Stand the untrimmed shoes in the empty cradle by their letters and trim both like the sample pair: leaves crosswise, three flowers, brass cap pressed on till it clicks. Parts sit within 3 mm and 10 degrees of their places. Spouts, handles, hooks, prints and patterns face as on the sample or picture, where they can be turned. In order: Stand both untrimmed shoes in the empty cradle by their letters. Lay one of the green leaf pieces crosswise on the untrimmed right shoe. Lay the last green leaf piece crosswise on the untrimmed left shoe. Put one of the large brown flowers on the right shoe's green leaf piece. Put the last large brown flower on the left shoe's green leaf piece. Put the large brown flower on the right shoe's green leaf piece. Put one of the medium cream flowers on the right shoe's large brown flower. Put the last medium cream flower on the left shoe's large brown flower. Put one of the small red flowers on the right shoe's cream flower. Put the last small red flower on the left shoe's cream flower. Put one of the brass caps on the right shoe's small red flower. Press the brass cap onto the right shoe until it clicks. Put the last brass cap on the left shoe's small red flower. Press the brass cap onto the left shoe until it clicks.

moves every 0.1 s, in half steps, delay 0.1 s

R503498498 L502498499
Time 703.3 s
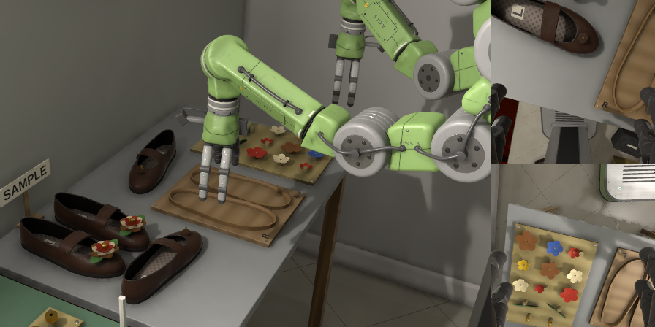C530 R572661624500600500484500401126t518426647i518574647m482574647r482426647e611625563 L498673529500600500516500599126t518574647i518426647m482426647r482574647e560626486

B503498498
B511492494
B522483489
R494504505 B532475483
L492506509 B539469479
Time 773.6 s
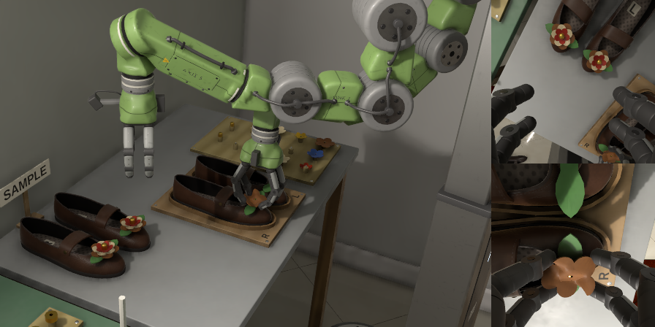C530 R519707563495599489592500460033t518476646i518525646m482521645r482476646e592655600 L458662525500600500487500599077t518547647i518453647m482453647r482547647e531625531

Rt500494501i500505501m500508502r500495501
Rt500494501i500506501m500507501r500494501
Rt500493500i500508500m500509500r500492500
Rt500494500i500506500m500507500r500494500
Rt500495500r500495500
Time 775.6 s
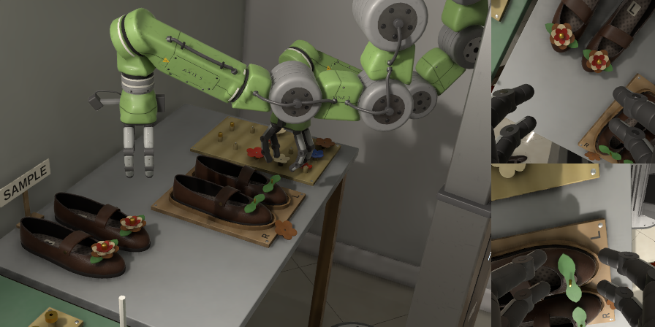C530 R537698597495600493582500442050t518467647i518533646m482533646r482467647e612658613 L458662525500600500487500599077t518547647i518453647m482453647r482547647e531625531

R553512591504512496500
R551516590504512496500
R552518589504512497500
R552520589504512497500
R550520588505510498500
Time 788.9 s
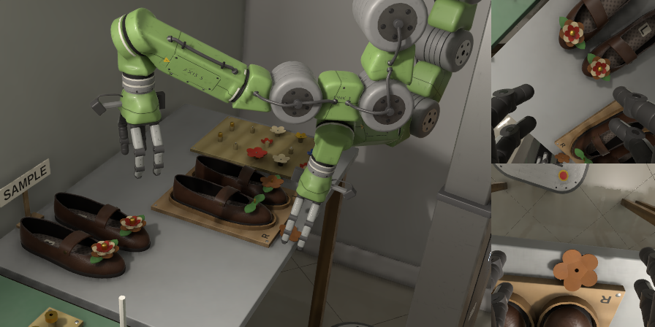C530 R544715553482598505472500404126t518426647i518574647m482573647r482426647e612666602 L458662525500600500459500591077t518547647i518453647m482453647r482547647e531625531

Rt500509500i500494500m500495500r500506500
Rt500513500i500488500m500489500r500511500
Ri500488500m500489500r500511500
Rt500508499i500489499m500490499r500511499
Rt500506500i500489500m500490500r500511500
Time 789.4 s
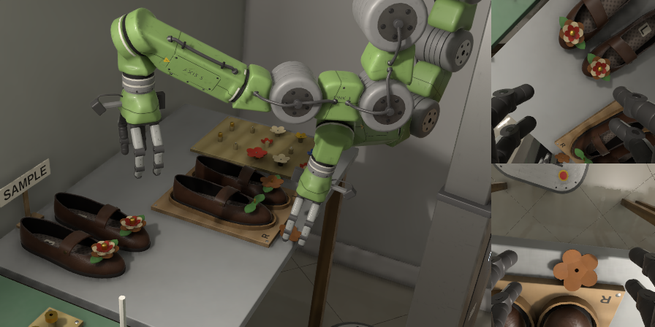C530 R544715553482598505472500404108t518438647i518562647m482562647r482437647e612666602 L458662525500600500459500591077t518547647i518453647m482453647r482547647e531625531

Rt500505500i500488500m500489500r500511500
Rt500505500i500487500m500489500r500512500
Rt500506500i500488497m500489500r500511499
Rt500507500i500488492m500489495r500511494
Rt500508500i500494496m500489491r500510491
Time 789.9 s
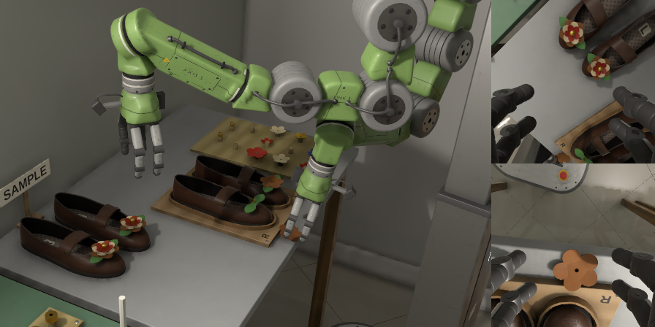C530 R544715553482598505472500404081t518447647i518544645m482547647r482454646e612666602 L458662525500600500459500591077t518547647i518453647m482453647r482547647e531625531

Rt500509499i500495494m500495495r500506494
Rt500509494m500496494r500503495
Rt500509491
Rt500503500i500496498m500495497r500504498
Rt500503505i500492498m500492498r500508498
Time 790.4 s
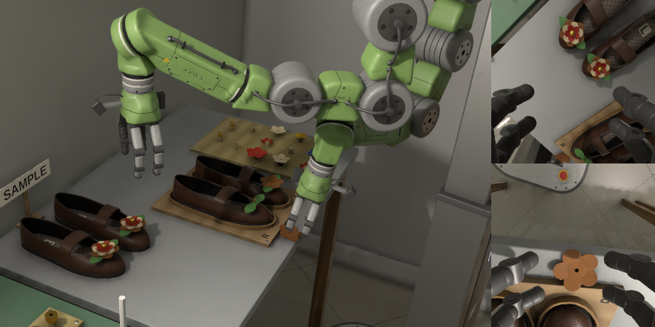C530 R544715553482598505472500404060t518461640i518537638m482536638r482463637e612666602 L458662525500600500459500591077t518547647i518453647m482453647r482547647e531625531

Rt500501499i500501500m500501500r500499500
Rt500503497i500500499m500499500r500501500
Rt500505494i500498499m500497499r500503499
Rt500500496i500503500m500503500r500497500
hold
Rr500495501
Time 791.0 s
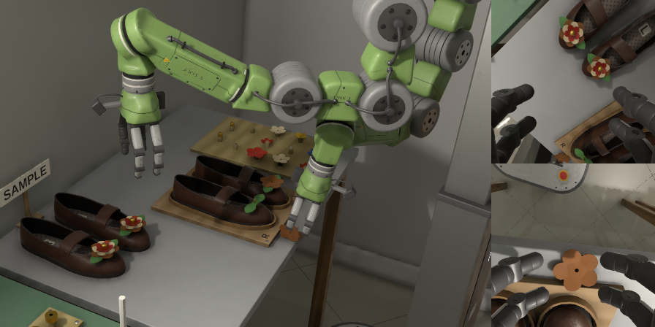C530 R544715553482598505472500404051t518465639i518533636m482532636r482468636e612666602 L458662525500600500459500591077t518547647i518453647m482453647r482547647e531625531

hold
hold
hold
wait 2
R500514500502502496500
R500528500502504492500t500502498i500499498m500499498r500501498
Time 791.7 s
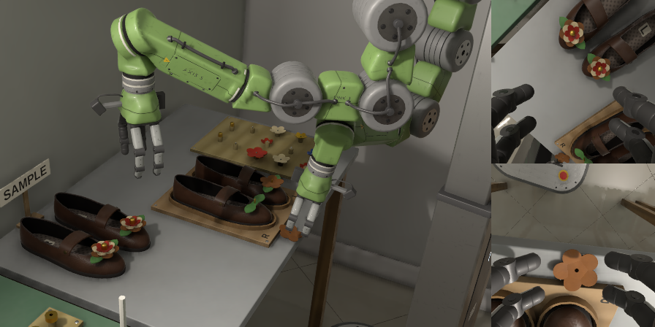C530 R544716553482598505472500404058t518463638i518537637m482537637r482463637e612666602 L458662525500600500459500591077t518547647i518453647m482453647r482547647e531625531

R500530500502502492500
R500524500501502494500t500501498
R502522501
R502518501
R502510501
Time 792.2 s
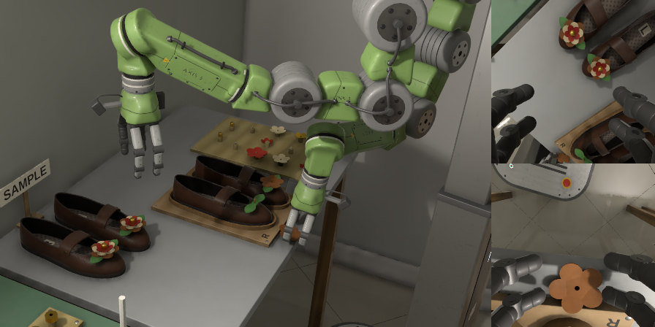C530 R544723553488599507470503405055t518465635i518536635m482536635r482464635e609665600 L458662525500600500459500591077t518547647i518453647m482453647r482547647e531625531

R503502499500500500500
hold
hold
R502500501t500501499i500498498m500498498r500502498
R504502502t500501501i500497500m500497500r500503500
R503504504t500503500i500494499m500494499r500506499
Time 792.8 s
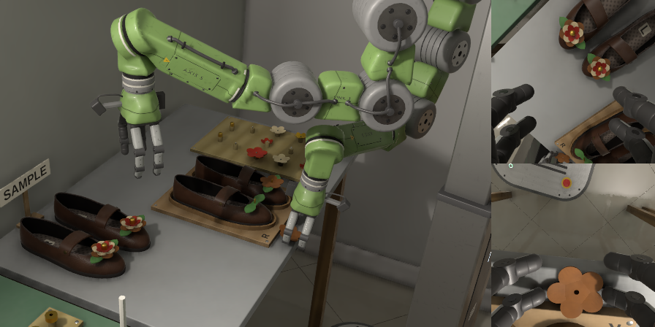C530 R544724553488599507470503405055t518465635i518535635m482535635r482465635e609665600 L458662525500600500459500591077t518547647i518453647m482453647r482547647e531625531

R502504501i500496499m500496499r500504499
Rt500503499i500496499m500496499r500504499
R504504502i500498499m500496499r500503498
Rt500501499i500498499m500497499
Rt500501499i500499498m500497499r500503498
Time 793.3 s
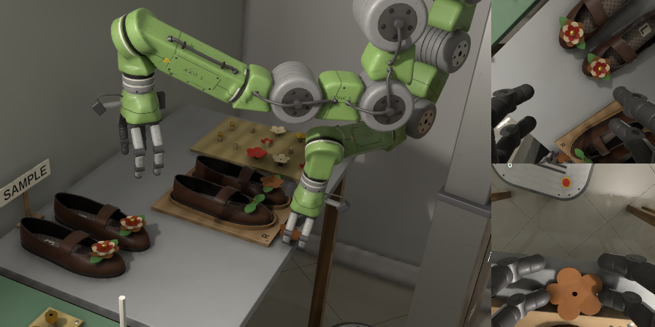C530 R544725553488599507470503405046t518468635i518530633m482531633r482469634e609665600 L458662525500600500459500591077t518547647i518453647m482453647r482547647e531625531

R503502504t500501498i500499498m500497498r500503498
Rt500502497i500498496m500496497r500504496
Rt500502497i500497498m500496498r500504497
Rt500500498i500503500m500501500r500499499
Rm500503500r500497500
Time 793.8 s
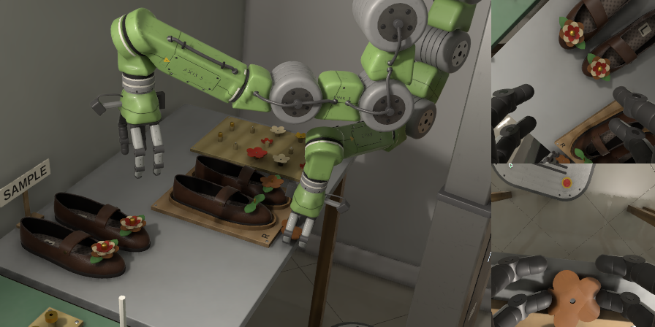C530 R544725553488599507470503405041t518470631i518527630m482528630r482472630e609666600 L458662525500600500459500591077t518547647i518453647m482453647r482547647e531625531

Rm500504501r500496501
Rr500497500
hold
hold
Rr500501500
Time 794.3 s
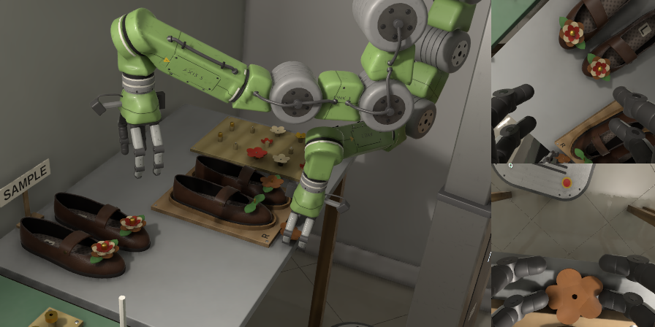C530 R544725553488599507470503405045t518470631i518531631m482532631r482468631e609666600 L458662525500600500459500591077t518547647i518453647m482453647r482547647e531625531

R503498499
R503492499r500502500
R500486500m500499500
R496482503
R496482503
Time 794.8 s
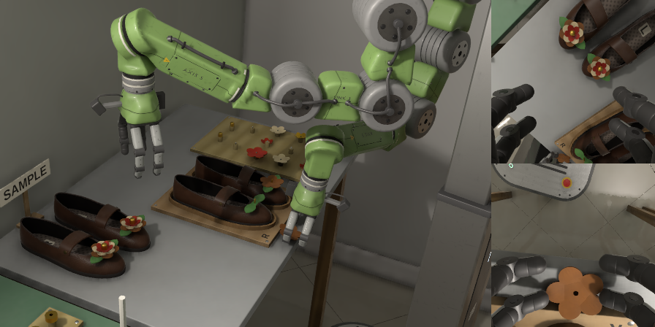C530 R544724553488599507470503405045t518469631i518531631m482532631r482469631e609665600 L458662525500600500459500591077t518547647i518453647m482453647r482547647e531625531

R499488502
hold
hold
R507504499502504510500
R511510496503508517500t500497502i500503502m500502502r500497502
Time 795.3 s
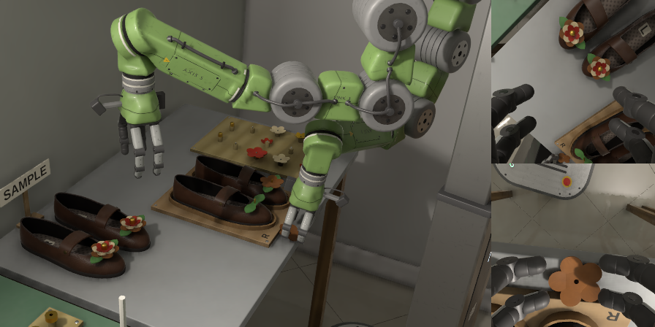C530 R543721553488599507470503405045t518469631i518531631m482531631r482469631e608665600 L458662525500600500459500591077t518547647i518453647m482453647r482547647e531625531

R508514497502508514500
R504514500t500499500i500501500m500501500r500499500
R504510502m500499498
R502504501i500499498m500499498
hold
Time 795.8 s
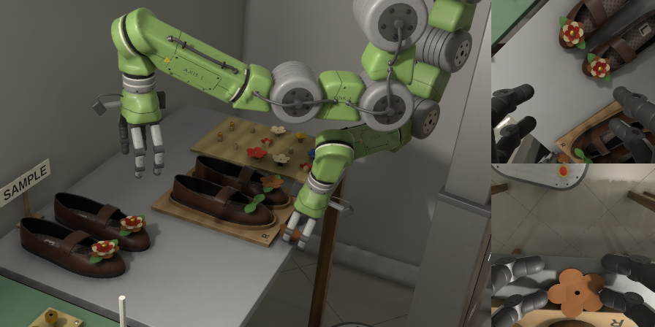C530 R544724553480597509465502406049t518467632i518533632m482533632r482467632e612666601 L459662525500600500459500591077t518547647i518453647m482453647r482547647e531625531

R503500499
R503500499t500502500i500499500m500498500r500502500
Rt500500501i500498500m500499500
hold
Rt500499500m500499500r500501499
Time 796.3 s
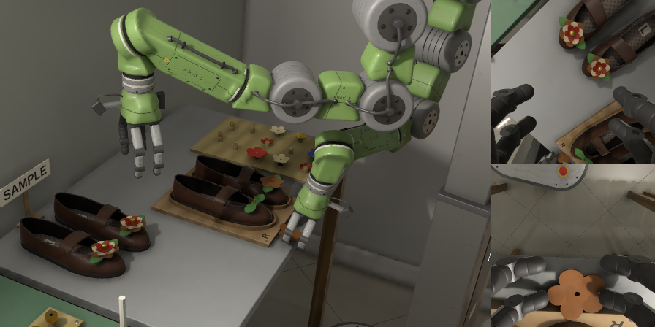C530 R544725553480597509465502406047t518469631i518531631m482531631r482468631e612666601 L458662525500600500459500591077t518547647i518453647m482453647r482547647e531625531

Rt500501499i500499500r500501499
Rm500498499
hold
hold
Ri500501500m500499500
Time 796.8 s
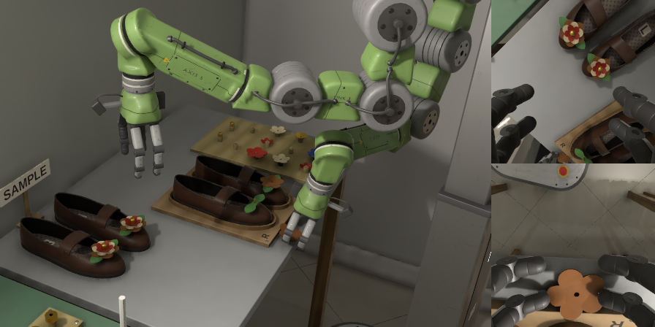C530 R544725553480597509465502406045t518469631i518530631m482531630r482469630e612666601 L458662525500600500459500591077t518547647i518453647m482453647r482547647e531625531

hold
hold
R502498501r500501500
R502494501
R501492503
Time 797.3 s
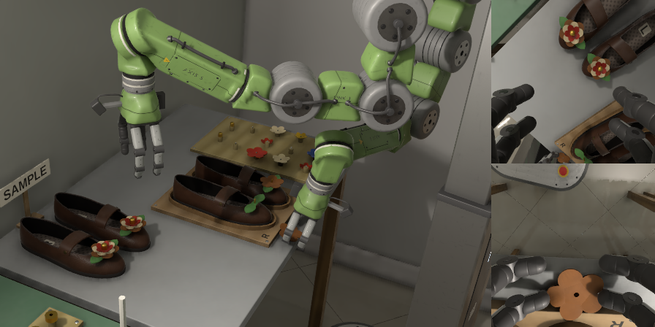C530 R544725553480597509465502406045t518469631i518530631m482531631r482469630e612666601 L458662525500600500459500591077t518547647i518453647m482453647r482547647e531625531

R501492503
R500490500
R500488500r500501500
hold
hold
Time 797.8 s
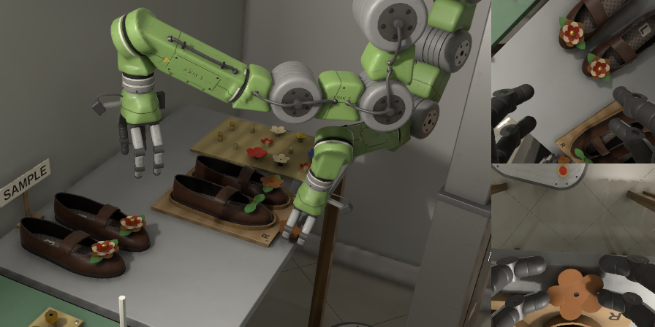C530 R543722553480597509465502406045t518469631i518530631m482531631r482469631e611666601 L458662525500600500459500591077t518547647i518453647m482453647r482547647e531625531

hold
R501486503499496497500
R499474502496492494500
R496468503494490490500
R496466504493488487500
